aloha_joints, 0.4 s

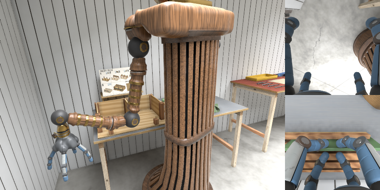R joints 90 90 -131 98 84 -49 -14, 424 -673 91, 0 1 -100, 92 40 0, 33, tips 0 -26 179, 26 0 179, 0 26 179, -26 0 179. L joints 83 6 -3 107 0 -113 73, 160 719 80, 0 0 -100, 89 -45 0, 195, tips 0 110 179, 110 0 179, 0 -110 179, -110 0 179. Torso joints 459. Base. Camera -696 828 683, 76 -58 -30, -62 -78 -7
[1.453, 0.109, -0.049, 1.869, 0.007, -1.976, 1.269, 1.00, 0.000, 0.110, 0.179, 0.110, 0.000, 0.179, 0.000, -0.110, 0.179, -0.110, 0.000, 0.179, 1.568, 1.571, -2.293, 1.704, 1.461, -0.859, -0.240, 0.17, 0.000, -0.026, 0.179, 0.026, 0.000, 0.179, 0.000, 0.026, 0.179, -0.026, 0.000, 0.179, 0.459, 0.000, 0.000, 0.000]

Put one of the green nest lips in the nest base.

[1.453, 0.110, -0.049, 1.873, 0.007, -1.981, 1.269, 1.00, 0.000, 0.110, 0.179, 0.110, 0.000, 0.179, 0.000, -0.110, 0.179, -0.110, 0.000, 0.179, 1.562, 1.560, -2.305, 1.690, 1.455, -0.847, -0.241, 0.17, 0.000, -0.027, 0.178, 0.027, 0.000, 0.178, 0.000, 0.026, 0.179, -0.026, 0.000, 0.179, 0.456, 0.000, 0.000, 0.000]
